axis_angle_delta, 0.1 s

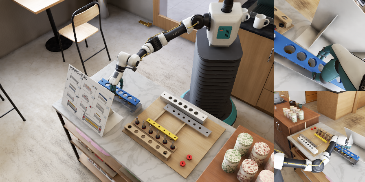R 486 -696 905, 2 1 -100, 83 -56 1, 45, tips 15 16 124, 24 76 126, 7 76 125, -10 42 56, -22 42 51. Base. Camera 1661 -369 2160, -68 -12 -73, -11 99 -6

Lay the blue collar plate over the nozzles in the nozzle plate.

position: 0.0 0.0 -2.4; gripper: 3.1; thumb: 0.1 1.7 -0.3; index: -0.1 -0.8 -0.1; middle: 0.0 -0.8 -0.2; ring: 0.0 0.0 0.0; little: 0.1 -0.1 0.0
base: 0.0 0.0 0.0
